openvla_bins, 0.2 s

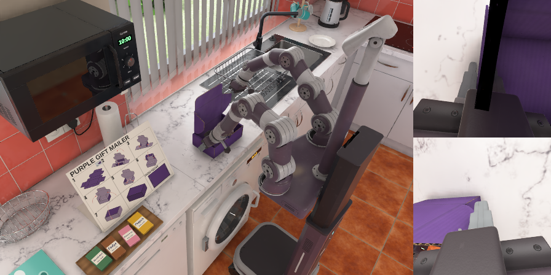R 127 -207 1808, -44 71 56, 60 -23 76, 0. L -18 52 1684, -47 42 78, 70 -36 62, 20. Base. Camera 2137, 2 -73 -69

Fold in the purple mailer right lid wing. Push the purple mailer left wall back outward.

143 137 115 128 128 128 0 128 128 128 128 128 128 41 128 128 128
